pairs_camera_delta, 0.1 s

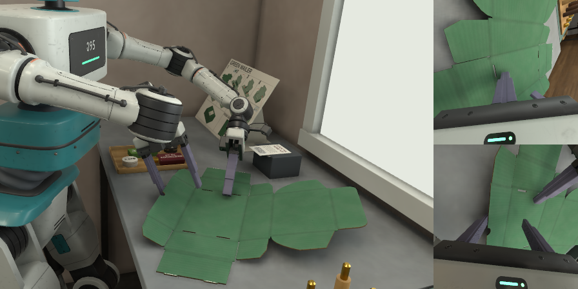R -96 113 1087, 34 90 26, 93 -27 -26, 90. L 29 130 1139, -18 91 -36, -7 -38 -92, 0. Base. Camera 536, 8 -93 -35

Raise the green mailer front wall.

R: position x=+6 y=-7 z=-4 rotation rx=+0.0 ry=+0.0 rz=+0.0 grip=-1 | L: position x=-2 y=+12 z=+5 rotation rx=+0.1 ry=+0.0 rz=+0.0 grip=+1
